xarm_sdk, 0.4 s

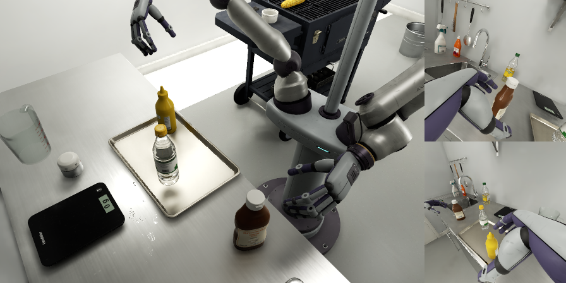R 480 -412 277, -16 60 -79, 97 26 0, 96, tips 17 -5 137, 28 108 138, 6 107 138, -17 108 134. L 593 183 171, 47 -69 -55, -85 -51 -9, 88, tips 17 1 137, 27 -103 138, 5 -104 138, -17 -105 134. Camera 1025 349 768, -49 -49 -72, -70 72 -1
right.set_servo_cartesian([480.0, -411.5, 277.2, 179.9, -38.2, 105.1])
right.set_gripper_position(775)
right.move_thumb(16.7, -5.4, 137.0)
right.move_index(27.7, 107.6, 138.5)
right.move_middle(5.5, 107.3, 138.2)
right.move_ring(-16.9, 108.3, 133.6)
left.set_servo_cartesian([593.0, 182.6, 171.4, -170.2, -56.1, -67.2])
left.set_gripper_position(709)
left.move_thumb(16.7, 0.9, 137.1)
left.move_index(27.3, -103.3, 138.1)
left.move_middle(5.5, -104.1, 137.9)
left.move_ring(-16.6, -104.7, 133.8)

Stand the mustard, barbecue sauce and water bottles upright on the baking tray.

right.set_servo_cartesian([480.1, -411.6, 277.1, 179.9, -38.2, 105.1])
right.set_gripper_position(776)
right.move_thumb(16.8, -5.9, 137.0)
right.move_index(27.7, 107.5, 138.5)
right.move_middle(5.5, 107.5, 138.2)
right.move_ring(-16.5, 108.6, 133.4)
left.set_servo_cartesian([620.6, 202.2, 156.7, -175.7, -63.7, -58.0])
left.move_thumb(16.8, 1.2, 137.1)
left.move_index(27.4, -103.5, 138.1)
left.move_middle(5.5, -104.3, 137.9)
left.move_ring(-17.0, -104.4, 133.8)
